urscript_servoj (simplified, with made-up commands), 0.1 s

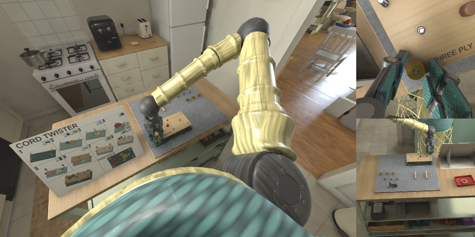R joints 114 51 52 138 -94 -66 129, 492 -176 989, 0 0 -100, -72 -70 0, 36. Torso joints 750. Base. Head -36 50. Camera 113 -46 1595, 52 -38 -76, -59 -81 0
servoj([1.9849, 0.8829, 0.9000, 2.4017, -1.6456, -1.1486, 2.2487])
rq_move(174)
set_torso([0.750])
set_base([0.000, 0.000, 0.0000])
set_head([-0.6290, 0.8678])

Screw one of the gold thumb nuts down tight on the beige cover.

servoj([1.9986, 0.8778, 0.8863, 2.4011, -1.6392, -1.1390, 1.8104])
set_torso([0.749])
set_base([0.000, 0.000, -0.0003])
